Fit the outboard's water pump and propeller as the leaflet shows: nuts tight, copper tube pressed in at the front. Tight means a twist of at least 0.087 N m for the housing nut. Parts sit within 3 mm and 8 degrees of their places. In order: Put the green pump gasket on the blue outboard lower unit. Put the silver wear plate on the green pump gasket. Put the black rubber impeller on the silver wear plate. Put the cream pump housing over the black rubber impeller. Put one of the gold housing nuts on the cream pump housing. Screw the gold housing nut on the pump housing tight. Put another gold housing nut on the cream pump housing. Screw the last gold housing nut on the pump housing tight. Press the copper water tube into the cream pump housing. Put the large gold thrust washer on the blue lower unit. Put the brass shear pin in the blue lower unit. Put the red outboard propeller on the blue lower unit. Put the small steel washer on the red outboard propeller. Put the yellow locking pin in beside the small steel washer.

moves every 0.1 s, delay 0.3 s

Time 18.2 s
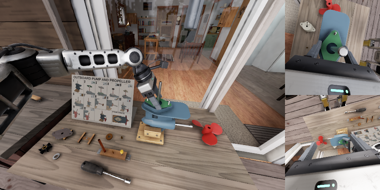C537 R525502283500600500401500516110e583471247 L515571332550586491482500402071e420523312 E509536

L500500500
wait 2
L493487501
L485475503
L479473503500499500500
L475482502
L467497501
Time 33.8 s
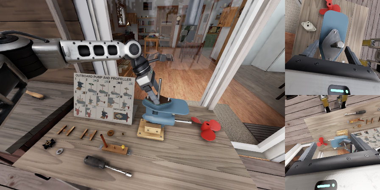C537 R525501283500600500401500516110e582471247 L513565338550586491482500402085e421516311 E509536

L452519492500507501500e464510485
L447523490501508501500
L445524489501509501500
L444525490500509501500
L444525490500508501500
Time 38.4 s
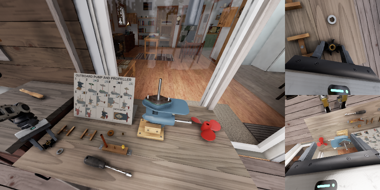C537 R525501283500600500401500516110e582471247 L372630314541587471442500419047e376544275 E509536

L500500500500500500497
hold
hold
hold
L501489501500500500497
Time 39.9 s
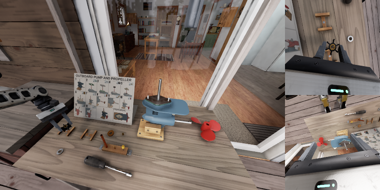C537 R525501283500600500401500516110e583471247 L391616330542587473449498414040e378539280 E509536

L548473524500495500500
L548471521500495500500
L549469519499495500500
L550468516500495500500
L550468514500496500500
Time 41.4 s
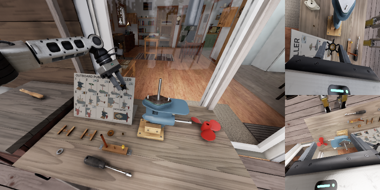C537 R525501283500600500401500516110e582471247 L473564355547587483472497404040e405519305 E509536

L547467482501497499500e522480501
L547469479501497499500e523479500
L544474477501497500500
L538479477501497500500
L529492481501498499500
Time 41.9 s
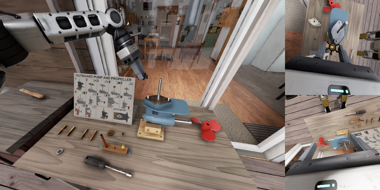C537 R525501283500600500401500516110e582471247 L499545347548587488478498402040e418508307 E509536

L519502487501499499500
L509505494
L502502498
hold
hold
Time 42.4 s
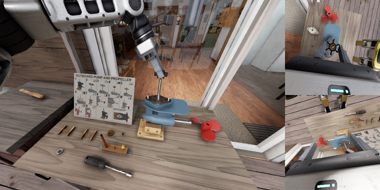C537 R525501283500600500401500516110e582471247 L515540338549587491482500402040e426501306 E509536

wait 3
L499505501500500500506
L498509501
L499510501
L500508500500500500506
L500509500500500500506
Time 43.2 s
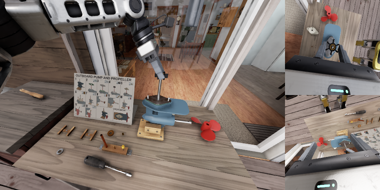C537 R525501283500600500401500516110e582471247 L515542338549587491482500402039e426501307 E509536

L500511500500500501506
L500512500
hold
L500511500499500502506
hold
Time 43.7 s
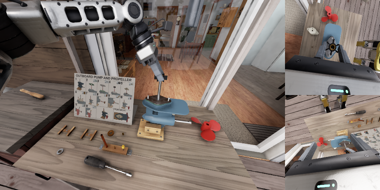C537 R525501283500600500401500516110e583471248 L515543338551586492483501402039e425503307 E509536

L499499500500500500506
hold
L500500500500500500506
hold
hold
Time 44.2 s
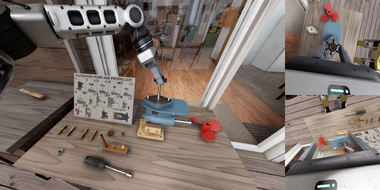C537 R525501283500600500401500516110e582471247 L515546338549587491482500402043e425504307 E509536

hold
L499509500
L499519500e498504501
L500530500
L500535500500500500506
L499536500
L500532500
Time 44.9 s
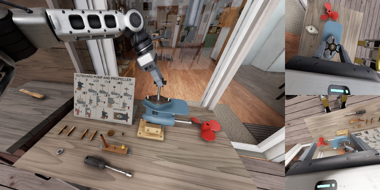C537 R525501283500600500401500516110e582471247 L515550338549587491483500402044e425505308 E509536

L500525500
L500517500
L499508500
hold
hold
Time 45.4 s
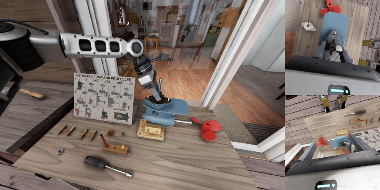C537 R525501283500600500401500516110e582471247 L515567338549587491483500402044e424512310 E509536

L500500500500500500500
hold
hold
hold
L500500500500500500512
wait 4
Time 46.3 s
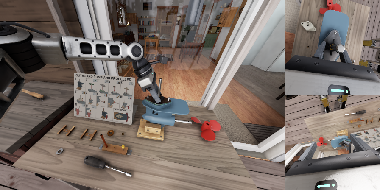C537 R525501283500600500401500516110e582471247 L515568338549587492483500402055e424513310 E509536

hold
L493489501
L486478503
L480473503500501501500
L476476502
L467487497500503501500
L457499493501505502500e467501486
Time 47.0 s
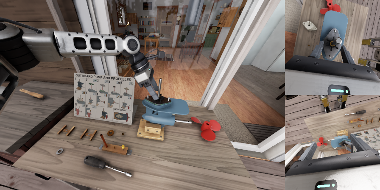C537 R525501283500600500401500516110e582471247 L511562338549587492482500402056e421511309 E509536

L449507492501506502500e462504482
L445509491501506503500
L442510490501507503500
L442511489501507503500
L442512489501507503500
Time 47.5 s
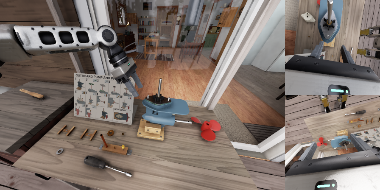C537 R525501283500600500401500516110e582471247 L489559336546588489475501403056e406510302 E509536

L442512489501508503500
L442512489501508503500e472513471
L442512489501508504500e475512470
L442511488501508504500e478513470
L442512488501509503500
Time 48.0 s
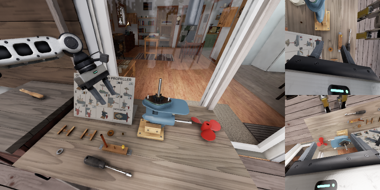C537 R525501283500600500401500516110e582471247 L458565330541590486462503407056e386519288 E509536

L441512489500509503500
L441512489500509504500
L442512489500509504500
L445511489500508503500
L452509490500507503500
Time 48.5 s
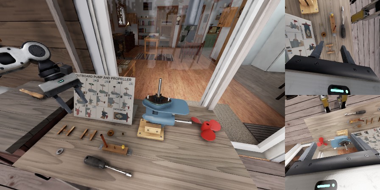C537 R525501283500600500401500516110e582471247 L426571323534592482448502414056e374527272 E509536

L463508493500506503500
L479505496500504502500
hold
hold
hold
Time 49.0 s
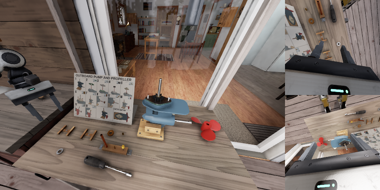C537 R525501283500600500401500516110e582471247 L402576318527594478437500422056e370533261 E509536

R500500501
R498501505501501502500
R496502512502503504500
R494503521502505507500
R493505529502509509500e504509518
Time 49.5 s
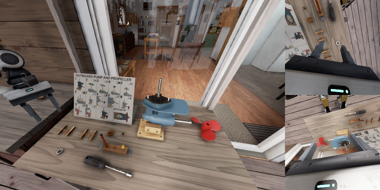C537 R525501284500600500401500516110e582471247 L401576318526594478437500422056e370533260 E509536

R493508536501513510500e504513523
R493511543499517512500e503515525
R493515549498521513500e502517528
R494520555497524514500e503521530
R496525560497526514500e503526532
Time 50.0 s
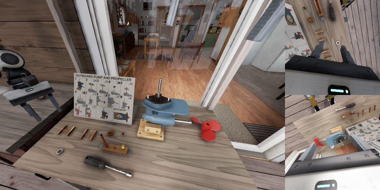C537 R521504298485599504407484532110e584474255 L401576318526594478437500422056e370533260 E509536

R499531565496529514500e502530533
R503538567494531515500e502534532
R507546568493533514500e502538530
R511553567493534513500e502541528
R515560564492535512500e502544524
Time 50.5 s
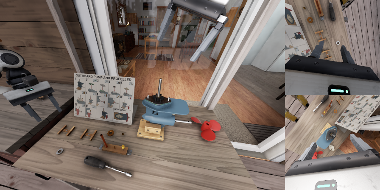C537 R519517330463592510439468573110e584487271 L401576318526594478437500422056e370533260 E509536

R519567558492535512500e502546522
R523573552492534510500e501547518
R526577544491533508500e500547513
R527578535491531507500e499546510
R528577527492529506500e499543506
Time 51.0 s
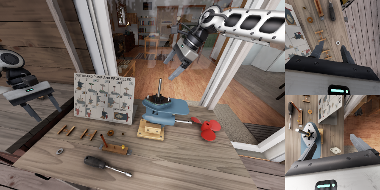C537 R527549364453585523502475597110e585509286 L401576318526594478437500422056e370533260 E509536

R528574519493527504500e500540504
R526569512494524503500e499538501
R523562506495521502500e499533499
R521554502496518501500e499527498
R517544499497514501500e499522499
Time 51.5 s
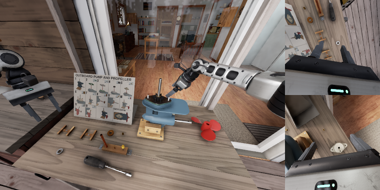C537 R541590379459585534555493583110e583533291 L401576318526594478437500422056e370533260 E509536

R513534498497511500500e498517498
R509523498498507500500
R505512499499503500500
hold
hold
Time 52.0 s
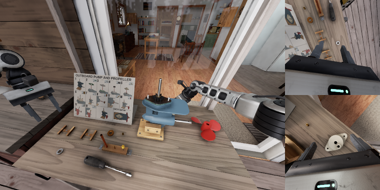C537 R551615380467586538576500565110e583548291 L401576318526594478437500422056e370533260 E509536

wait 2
E499503
E492516
E484532
E481537
hold
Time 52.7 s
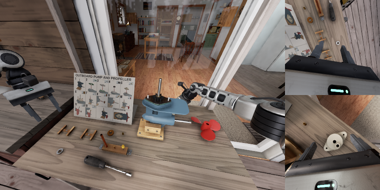C537 R551617380468587538576500565110e582549291 L401576317526594478437500422056e370533260 E509537

hold
hold
hold
hold
hold
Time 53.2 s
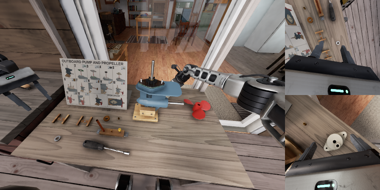C545 R540614385465587536572500570110e577547298 L395574312528594480443500418056e368530252 E505545

hold
R501512502500503500474
R502523503500506500500
R501527502
R500522501
R499513500
R500505500
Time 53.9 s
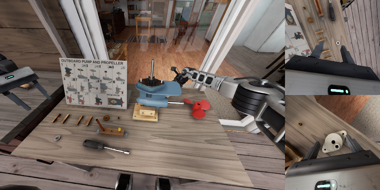C545 R541620385467587537575500566084e575549298 L395574312528594480443500418056e368530252 E505545

hold
hold
R500499500500500500460
R500499500500500500460
R500500500500500500460
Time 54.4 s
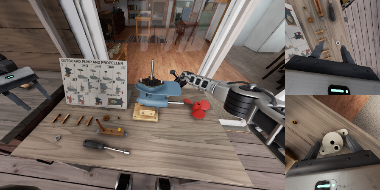C545 R541625386467587537575500566084e571553298 L395574312528594480443500418056e368530252 E505545

R500500500500500500490
R500500500500500500490
R500500500500500500490
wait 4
R500488500
R500475500
R500461500500501500500
R498452498499502500500
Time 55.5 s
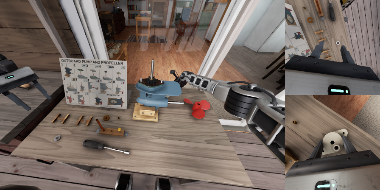C545 R541625386467587537575500566061e572553298 L395574312528594480443500418056e368530252 E505545

R495444496498505499500
R492442492497508499500
R489442489496511499500
R487444486495514499500
R484446484494517499500
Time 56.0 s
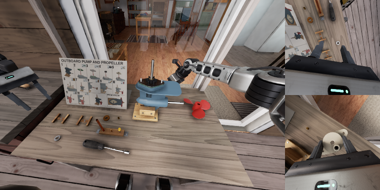C545 R540603385469587538578500563061e581539298 L395574312528594480443500418056e368530252 E505545

R482447481494519498500
R480448478495520498500e488458496
R479450476496522498500
R478451475497524497500
R477452473498525497500
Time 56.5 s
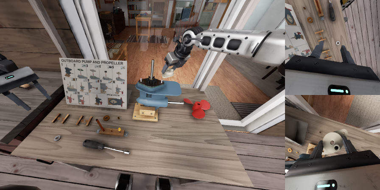C545 R532573377482591537592503539061e582518296 L395574312528594480443500418056e368530252 E505545

R477454470500526498500
R477456468502527498500
R476458467504528498500
R476462466505528498500
R478472467506525498500
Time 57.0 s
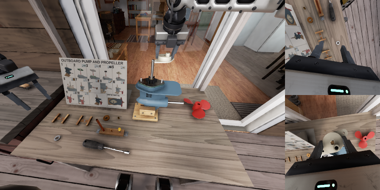C545 R521546362503593537600499495061e572497292 L395574312528594480443500418056e368530252 E505545

R482483471507522498500
R487501479505516499500e482488491
R492517486503510500500
R496527494502505500500
R499528498
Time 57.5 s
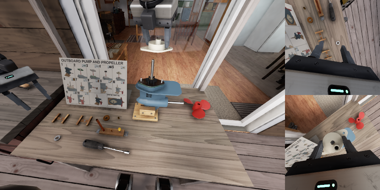C545 R509529345525588540586499449061e557482285 L395574312528594480443500418056e368530252 E505545

R500518500
hold
R500500500
hold
hold
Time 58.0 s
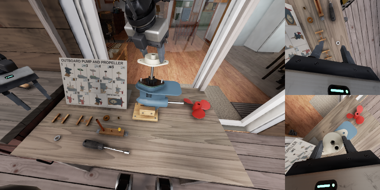C545 R507540341529586541581500441061e554483286 L395574312528594480443500418056e368530252 E505545

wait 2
R500505500
R500510501
R500514501
R500516500
R500523500
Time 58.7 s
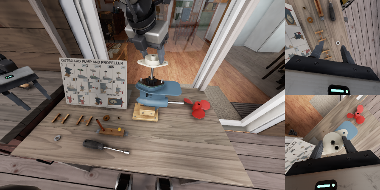C545 R507542341529586541581500441061e554483286 L395574312528594480443500418056e368530252 E505545

R500528500
R500526500
R500518500
R500509500
R500502500
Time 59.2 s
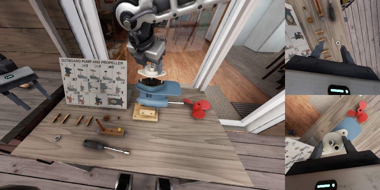C545 R507553341529586541581500441061e554487289 L395574312528594480443500418056e368530252 E505545

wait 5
R500504500
R500508500500500499500
R500510500
R500510500
R500511500
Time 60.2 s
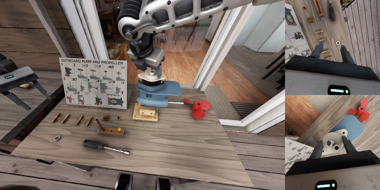C545 R507557341529586541581500441061e554489291 L395574312528594480443500418056e368530252 E505545

R500511500
R500507499
R500503499
hold
hold
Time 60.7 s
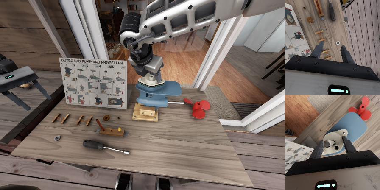C545 R507563341530586541581500441061e553491292 L395574312528594480443500418056e368530252 E505545

R500501500500500500510
R500501500500500500505
hold
hold
hold
hold
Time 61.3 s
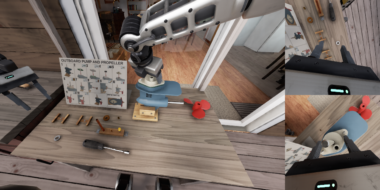C545 R507564341530586541581500441070e553491292 L395574312528594480443500418056e368530252 E505545

R496487494 L512508504501499502500
R491474488 L526518508502498504474
R489465484 L538526510503498505500
R491464481499500499500 L544531512504497506500
R505470479498497500500 L548533514504496507500e509492529
R522480478497495500500 L549534514504496507500e513490536
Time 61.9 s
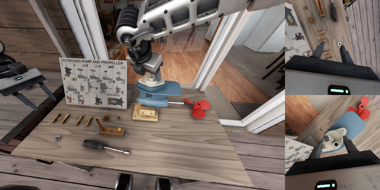C545 R506560339530586541581500441066e553489290 L399576313526595481444499417052e368530254 E505545

R540492479497493501500e546489483 L550533514505497506500e518491540
R550501480496492501500 L549534513505497506500e523494544
R555507481496491500500 L549534514505496506500e530498548
R557511483496491500500 L549535514505496506500e535501548
R557514484496492501500 L548535514505496506500
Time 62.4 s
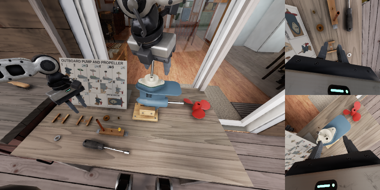C545 R512545328527588540585498447066e564481283 L426595320514598489449498414030e374526271 E505545

R556514484497492501500 L546534513504497505500
R556515485497492500500 L538530510503497504500
R556516486497493500500e551532461 L526525508503498503500
R556516486497493501500e547537455 L514514505
R556516486497493501500
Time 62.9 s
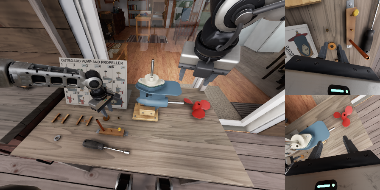C545 R542551318518590539593497462066e597488269 L452614327503600497455499411030e394527296 E505545

R556517487498493501500
R556518488498493501500
R556518487498493501500
R556518487498494500500 L500500500
R556518488498494500500
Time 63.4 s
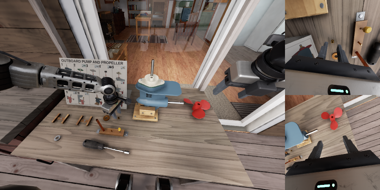C545 R573560311511592537597498476066e622511245 L459621330500600500456500410030e402531302 E505545

R555518489498494501500
R548516490499495501500
R537513492499497500500
R520507496
hold
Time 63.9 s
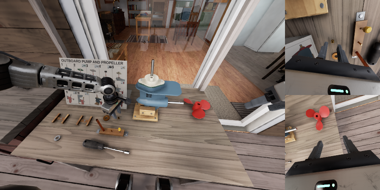C545 R603570305504594535599500489066e626538221 L459621330500600500456500410030e402531302 E505545

hold
R500500500500500500500
hold
hold
L500502500500493500500
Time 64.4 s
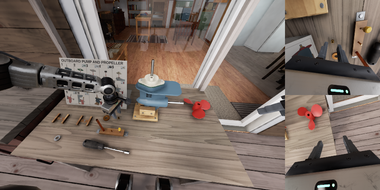C545 R613573302503594534600500491066e625542216 L459621330500600500456500410030e402531302 E505545

L499505500500487500500
L499506500500484500500
L500506500500483500500
L500507500500484500500
L500508500501486500500
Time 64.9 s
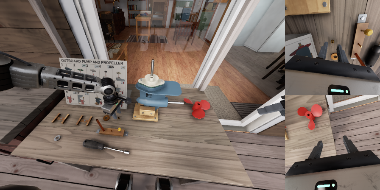C545 R613573302503594534600500492066e625542216 L459622330500600500465500406030e402532302 E505545

L500511500501492500500e503502502
L500513499
L500509500
hold
hold
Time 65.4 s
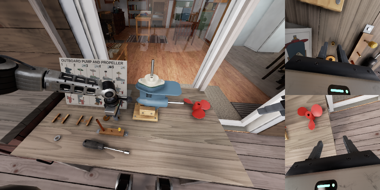C545 R613573302503594534600500492066e625542216 L459626329500600500490500401030e403534303 E505545

L500500500500500500470
hold
hold
hold
hold
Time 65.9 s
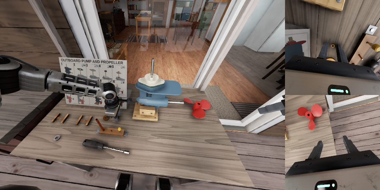C545 R613573302503594534600500492066e625542216 L459628329500600501490501401013e404534303 E505545

hold
L500488500
L500474500
L501461501500501500500
L503453503500503500500
L506447509500508500500e500475498
L511445516500514501500e506473501
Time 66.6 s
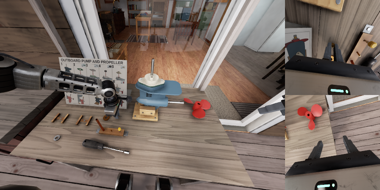C545 R613573302503594534600500492066e625542216 L459622329500600501490501400009e402532302 E505545

L517448523500520501500e515477506
L522453528500526501500e521483509
L526457530501531500500e527485511
L528462530502534500500e530489512
L529467527502535501500e532490511
